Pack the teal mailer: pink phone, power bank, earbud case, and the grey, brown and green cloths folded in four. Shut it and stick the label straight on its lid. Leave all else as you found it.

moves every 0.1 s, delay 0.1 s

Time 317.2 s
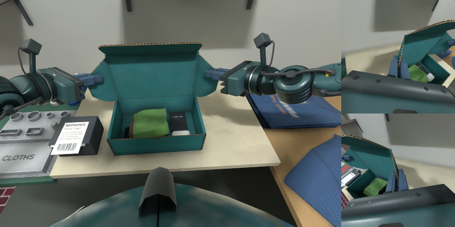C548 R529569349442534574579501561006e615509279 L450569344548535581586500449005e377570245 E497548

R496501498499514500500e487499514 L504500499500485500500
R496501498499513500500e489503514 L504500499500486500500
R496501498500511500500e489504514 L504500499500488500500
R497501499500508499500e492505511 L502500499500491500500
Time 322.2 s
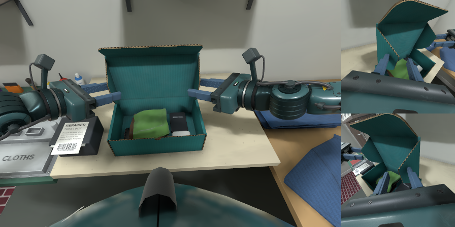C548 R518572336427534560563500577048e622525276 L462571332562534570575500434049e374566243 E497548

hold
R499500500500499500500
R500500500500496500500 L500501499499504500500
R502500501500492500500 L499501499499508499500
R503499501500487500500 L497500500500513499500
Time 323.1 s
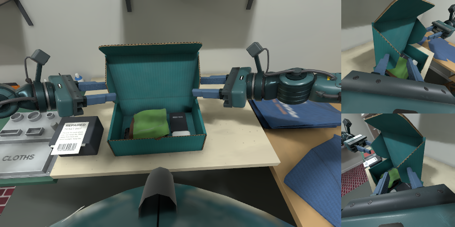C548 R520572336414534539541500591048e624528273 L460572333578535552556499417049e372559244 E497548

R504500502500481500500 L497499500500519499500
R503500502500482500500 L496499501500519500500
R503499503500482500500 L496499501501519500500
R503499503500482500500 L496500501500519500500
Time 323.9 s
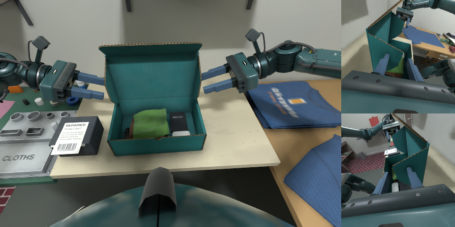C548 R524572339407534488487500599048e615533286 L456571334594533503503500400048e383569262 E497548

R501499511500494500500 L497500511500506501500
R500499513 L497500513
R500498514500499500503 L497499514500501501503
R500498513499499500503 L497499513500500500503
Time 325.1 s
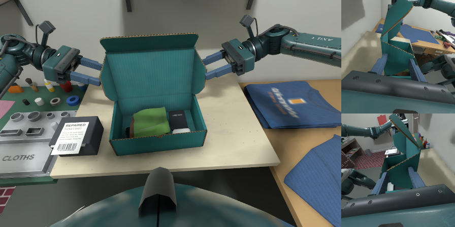C548 R524569352408534482481500598060e605534295 L453568347594533498498500400060e391566275 E497548

R499498508e492497506 L500498509
R499499506 L500499506
hold
R500500501
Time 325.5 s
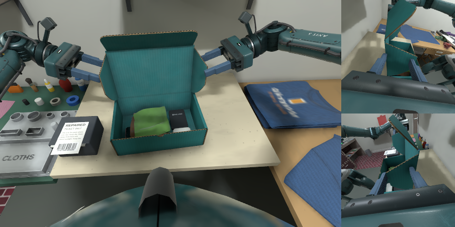C548 R524569355408534482481500598060e603533297 L453568349594533498498500400060e393565277 E497548

hold
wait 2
R500501501
hold
hold
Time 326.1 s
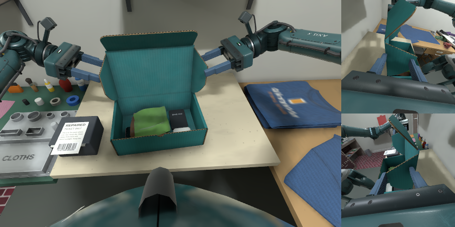C548 R524569355408534482481500598060e603533297 L453568349594534498498500400060e393565277 E497548

R500500501500497500500
R501500501500494500500
R502500502500491500500
R502500501500489500500
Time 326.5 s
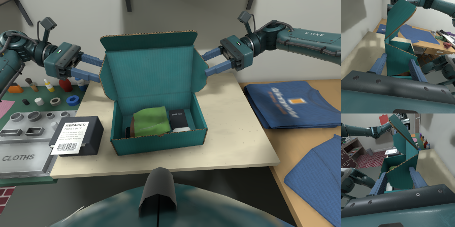C548 R525569355408534478477500597060e600534298 L453568349594534498498500400060e393565277 E497548

R502500501500488500500
R502501501500488500500
R501501502501489500500
R501500501501490500500
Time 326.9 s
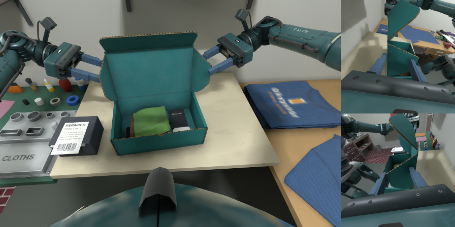C548 R526569356414534462460501592060e587537305 L453568349594534498498500400060e393565277 E497548

R500500500500492500500
hold
R499500500500498500500
hold
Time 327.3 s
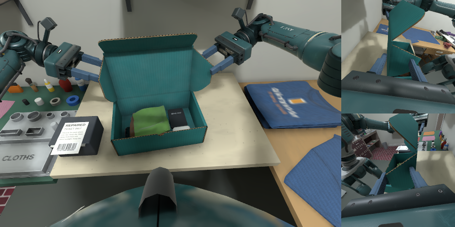C548 R526569356417534455452500588060e581538307 L453568349594534498497500400060e393565277 E497548

hold
hold
R502499501500501500503
R505497503500503500500
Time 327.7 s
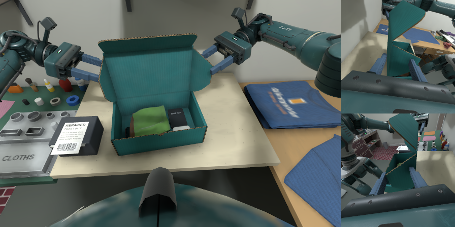C548 R527569356418534455452500588063e580538307 L453568349594533498497500400060e393565277 E497548

R510496505500505500500
R513495506500507500496
R514496505500509500500
R515498505500510500500
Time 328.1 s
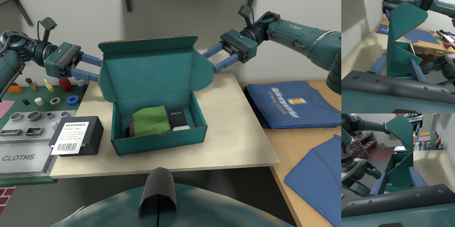C548 R530567358414534461459500591059e584537306 L453568349594533498497500400060e393565277 E497548

R516502503499512500500
R516504502499514500500
R513504504499513500500
R508503507499510500500e513496492 Le500500500
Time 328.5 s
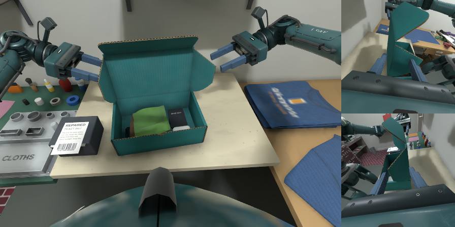C548 R537568360408534479478501598059e600536299 L453568349594533498497500400060e393565277 E497548

R500502512
R493500513
R487500510500498500500
R484500504500497500500
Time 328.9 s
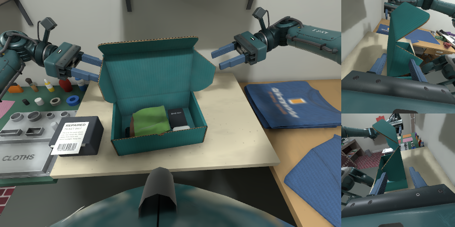C548 R535569364408534482481502598059e595536301 L453568349594534498497500400060e393565277 E497548

R482501500500496500500
R483501498500496500500
R484500497500496500500
R485500496500497500500
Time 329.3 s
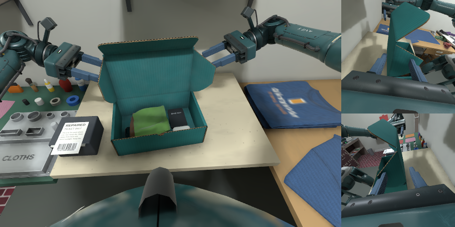C548 R528569364409534476476502597059e590536304 L453568349594534498497500400060e393565277 E497548

R486500496500497500500
R486500497500497500500
R488500498500497500500
R491500498
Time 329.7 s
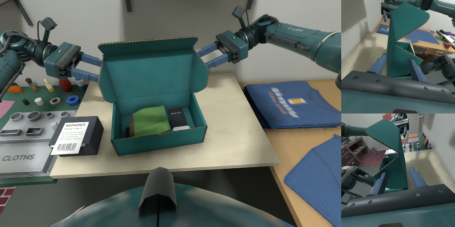C548 R523569362410534472471502596059e587537305 L453568349594534498497500400060e393565277 E497548

hold
hold
hold
R498500499502499501500 L502500501500500501500
R496500499503497501500 L503500501
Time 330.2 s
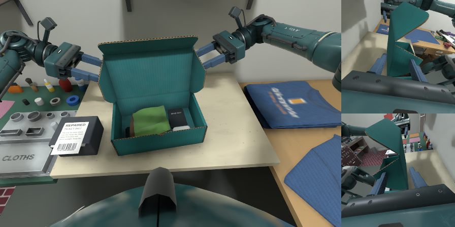C548 R522569362410534472471502596059e587537305 L453568349594534498497500400060e393565277 E497548

R496501498502497501500 L504500501
R496501498500497500497 L504500501500500500497
R496500497500497500497 L504500500
R495499498500497500500 L504500500500501500500
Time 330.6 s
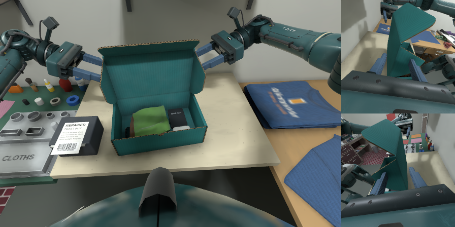C548 R520569361411534468466500594056e584537306 L454568349594534497497500400057e393565278 E497548

R495499498500497500500 L504500500
R495500498500497500496 L504500501500500500495
R496500497 L503500499
R499500496500500500495 L502500497500500500496
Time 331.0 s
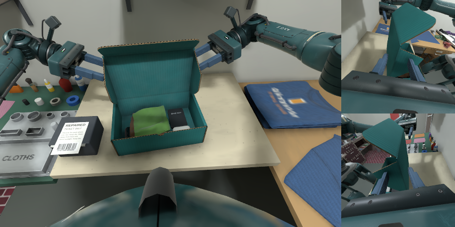C548 R519569360413534465462499593052e581538307 L455568349594534497496500400053e394565278 E497548

R500499496 L502500496
R500500496 L502500496
R500500495502500500500 L501500496502500500500
R501501494504500501500 L501501494504500501500
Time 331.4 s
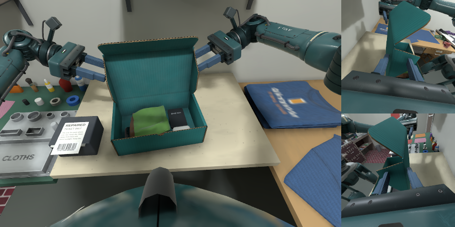C548 R519569358413534465462499593047e585537306 L456568348594534496496500400049e393565277 E497548

R501501493506500501500 L502502493505499501500
R501502493506500501500 L502502492506500501500
R501502493507500501500 L502501493507500501500
R501502493507500501500e515495493 L501502493507500501500
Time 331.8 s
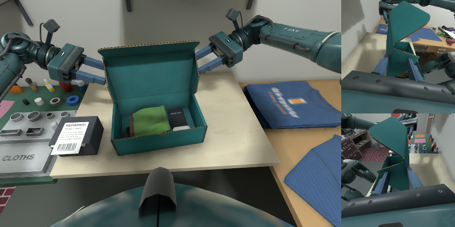C548 R519569356412536468462491592048e591536303 L456568345593536499496508400049e390567273 E497548

R501502493506500501500e513496493 L501502494506500501500
R501502494505500501500e510497494 L501502495505500501500
hold
L501500499501500500500
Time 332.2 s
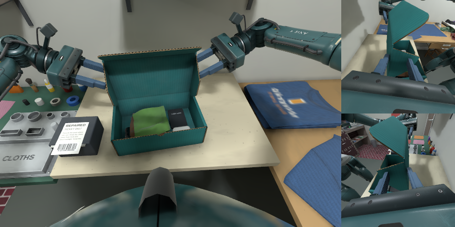C548 R520570353412537471463483591048e595534301 L457569342593537502496516401049e388568271 E497548

hold
hold
R499501497501500500500 L502501498502500500500
R499502495503501501500 L503501496504500500500
R499502493505501501500 L503502494505499500500
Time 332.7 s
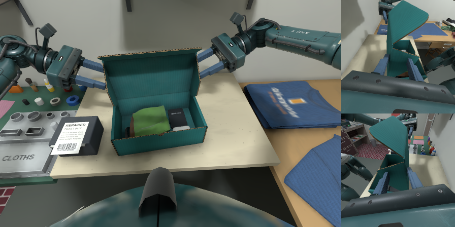C548 R520570353412537471463482591048e597534300 L457569342593537503496518402049e388568269 E497548

R500502492506500501500 L502503493506499501500
R500503492508500501500 L502504492508500502500
R501505491509500501500 L502505491509500502500
R501506490510500502500 L503506490510500502500
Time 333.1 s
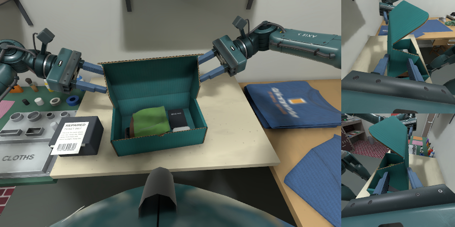C548 R520571350411538476464472589048e602534297 L458570339592538508496528404049e385569265 E497548

R501506490510500502500 L503507490510500502500
R501507490511500502500 L503507490511501502500
R501507491511500502500 L502507490511501502500
R501507491510500502500 L502508490510500501500
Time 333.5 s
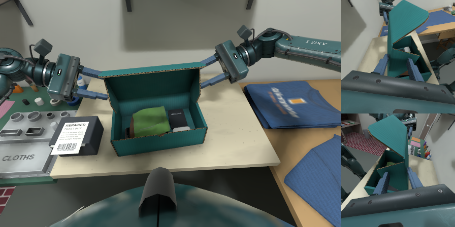C548 R520574346410539481464458583048e608536292 L459573335591539513495542410049e383571259 E497548

R501507492509500501500 L502507492509500501500
R501506493508500501500 L502507493508500502500
R501505495506500501500 L501505495506500502500
L501503497503500501500
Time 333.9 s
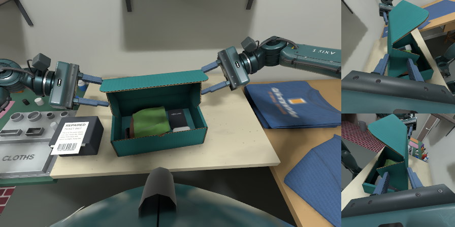C548 R521576343409539486465448578048e611537290 L459575332590539518494553415049e381571255 E497548

R500501499
hold
hold
R500502497502500500500 L501503497502501500500
R501503495505500501500e506498494 L501504494504501500500
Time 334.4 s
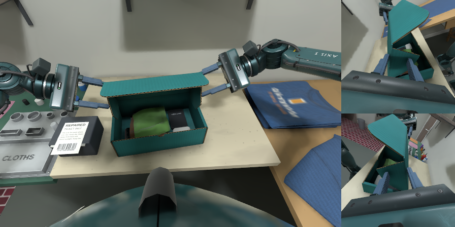C548 R521577342409539487465445576048e612538288 L459576331590539519494555417049e381572253 E497548

R501505493507501501500 L502506493506500501500
R501506493509501501500 L502507493508500502500
R501509493510500502500 L502509493510500502500
R501510493510500502500 L502510493510500502500
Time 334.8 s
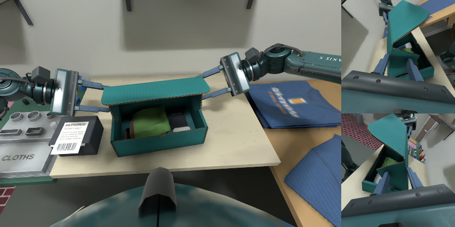C548 R522579339408539492467437570048e616538285 L460578328589539523492563423049e379572249 E497548

R501510493510500502500 L502510493510500502500
R501510494510500502500 L501511493510500502500
R500510494510500502500 L501510494510500502500
R500509495510500502500 L501510495510500502500
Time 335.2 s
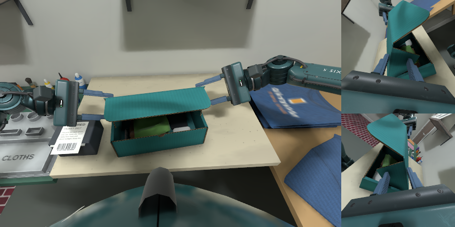C548 R522583336407537497469426560047e618542281 L460582326588537529491574433049e378573243 E497548

R500508496509500501500 L501509496509500501500
R500507497507500501500 L501508497507500501500
R500504498504500501500 L501505498
hold
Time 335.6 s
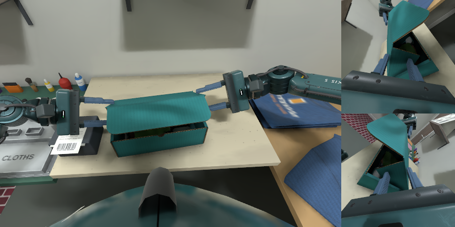C548 R522586335407536501470419550048e620544279 L460585324588535533489581442049e378575239 E497548

L501501500500500500500
hold
R500500500500500500493 L501501500500501501503
R502500501 L500501500499502503500
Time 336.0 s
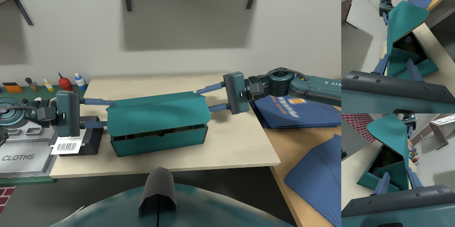C548 R522586335406535502470419550046e620544279 L460585324588535533489581442052e378575239 E497548

R506499501500501499500 L500499501499503505500
R511498502500502499493 L500499501499505508500
R514497502501502499500 L499499500498507511500
R515495501501502498493 L498500500498508512500
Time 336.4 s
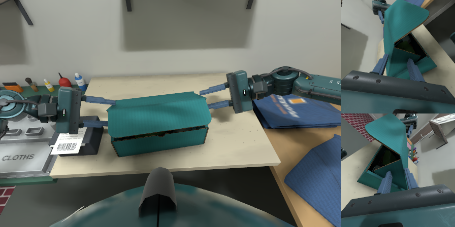C548 R526585335407536504470419550035e622543277 L460585324585545526476578442052e378572245 E497548

R514493500501503497500 L498500501498508512504
R512490497501504497493 L498501502498507511500
R509485494502506496500 L498502503498507511500
R506480489503507494493e512482481 L497503504498507511500
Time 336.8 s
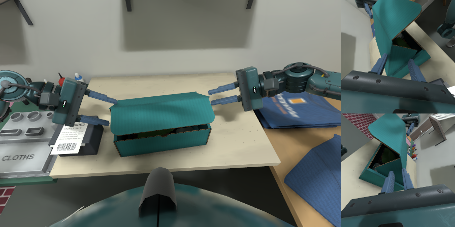C548 R531581334409540510469419550021e625540271 L459585325579559515457571444057e380570253 E497548

R503476487503508494500e513480480 L497503505498507511500
R499476485503508494494 L496504507498506510500
R495479484503509493500 L497504507498506509500
R490484484503508493497 L497505507499505507500
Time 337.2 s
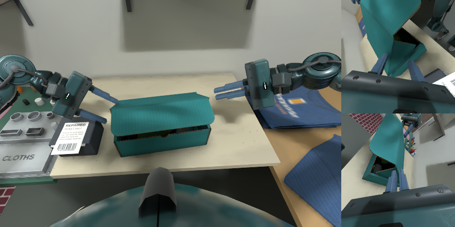C548 R531573329414547521468419550007e629534265 L458587327572569507444564446057e382569259 E497548

R484488485502508494500 L498505507499504506500
R478494485502507494500 L498505507499503505500
R474497486502507495500 L498505507499502504500
R472500486502506495500 L498505507500501503500
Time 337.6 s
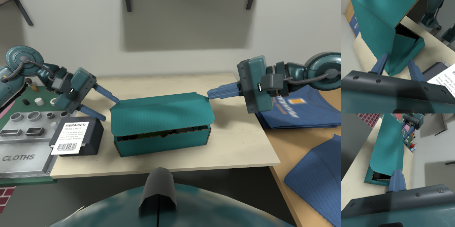C548 R522568322422554533467420550000e628526265 L457588330566575502436558449057e385568266 E497548

R471501486502506495500e485488525 L499505507500501503500
R470501486502506496500e482496529 L499505507
R469500487502507496500e479501534 L499505507499501502500
R469500487502507496500e475501537 L498506506499502503500
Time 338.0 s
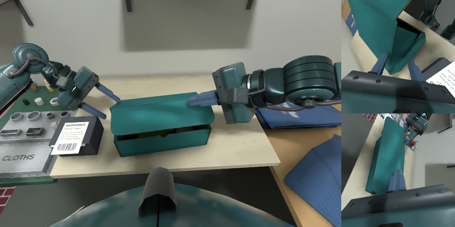C548 R510568315429558540465421551000e621523277 L457590333564577501434556450057e387568268 E497548

R469500487502507497500e467501539 L498506507
R469501488502506497500e463499539 L499505506500501502500
R468502488502505497500e458498538 L499505506
R468505488501504497500 L499505506500501502500
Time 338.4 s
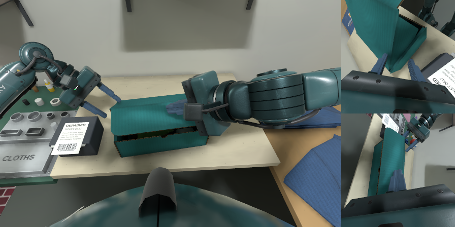C548 R497569310435560547465422551000e606523293 L456592335562578499432554451057e389568271 E497548

R468506488501504498500 L499505506
R467507490501503498500 L499505505
R468508491501502498500 L499505505
R473507492501502499500 L499504504
